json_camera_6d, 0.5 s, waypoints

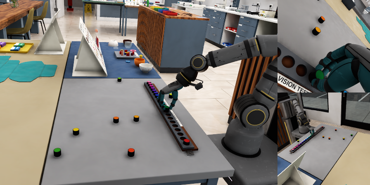R 115 59 1005, -8 91 40, -100 -6 -5, 14, tips 13 24 104, 20 51 105, 5 51 105. Base. Camera 1280, 7 -92 -40
{"arm": {"position": [0.115, 0.059, 1.005], "rotation": [0.021, 0.402, -0.915, -0.997, -0.062, -0.050], "gripper": 0.014, "thumb": [0.013, 0.024, 0.104], "index": [0.020, 0.051, 0.105], "middle": [0.005, 0.051, 0.105]}, "base": [0.000, 0.000, 0.000]}

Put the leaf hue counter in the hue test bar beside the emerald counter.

{"arm": {"position": [0.113, 0.068, 1.010], "rotation": [0.020, 0.403, -0.915, -0.997, -0.063, -0.049], "gripper": 0.020, "thumb": [0.012, 0.021, 0.105], "index": [0.020, 0.055, 0.106], "middle": [0.005, 0.055, 0.106]}, "base": [0.000, 0.000, 0.000]}
